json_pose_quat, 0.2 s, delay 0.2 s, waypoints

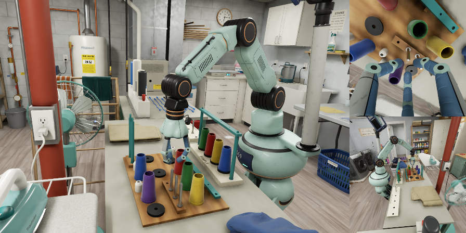R 485 221 151, -1 -1 -100, -20 98 -1, 25, tips 0 -20 147, 18 10 146, -18 10 146. Base. Camera 683 919 525, -26 -92 -29, -97 25 5
{"arm": {"position": [0.485, 0.221, 0.151], "rotation": [0.004, 0.098, -0.995, 0.003], "gripper": 0.025, "thumb": [0.000, -0.020, 0.147], "index": [0.018, 0.010, 0.146], "middle": [-0.018, 0.010, 0.146]}, "base": [0.000, 0.000, 0.000]}

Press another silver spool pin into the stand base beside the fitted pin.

{"arm": {"position": [0.486, 0.224, 0.140], "rotation": [0.002, 0.099, -0.995, 0.001], "middle": [-0.018, 0.011, 0.146]}}
